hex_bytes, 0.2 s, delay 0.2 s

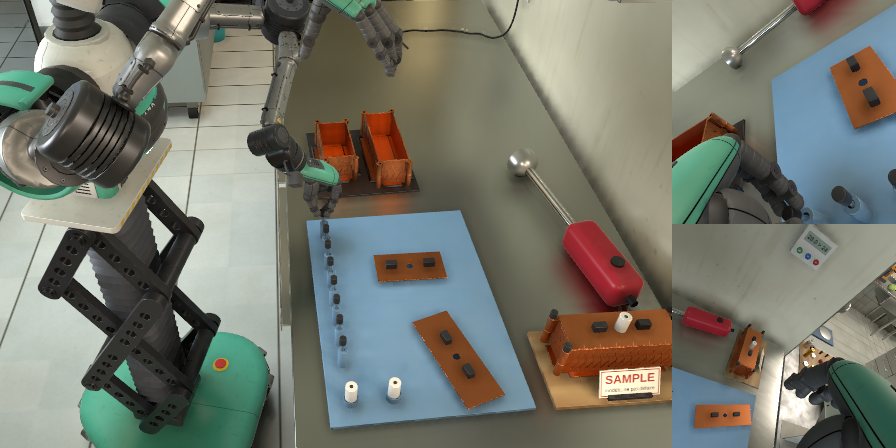R 21 413 777, 0 100 0, 98 0 -18, 96, tips 15 -12 123, 21 106 124, 4 106 125, -13 107 122, -28 104 102. L -18 900 1014, -1 100 -1, -93 -1 -36, 5, tips 15 -35 124, 24 -53 126, 6 -57 125, -10 -40 65, -21 -39 59. Base. Camera 990, 1 68 73, 100 -1 0

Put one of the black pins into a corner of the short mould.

800800800800800800000800800800800800800800800800800800800800800800802805755800800800FFF7FC7F27FE7FC8107FC80180C7FF8018017EF8027FF7EC800800800
